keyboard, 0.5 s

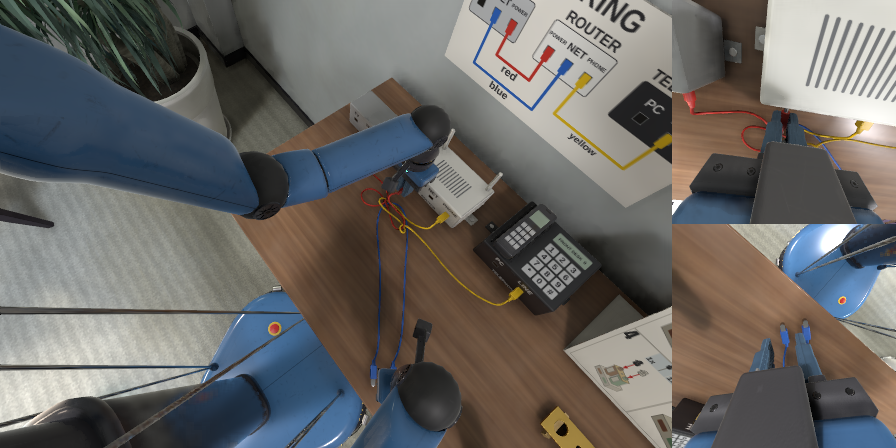R 113 683 -40, 0 100 0, -100 0 8, 33. L 163 710 380, 0 100 0, 60 0 -80, 11. Base. Camera 754, 0 93 38, 100 0 0

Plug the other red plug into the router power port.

L> d3 w3 i1 l1 x11
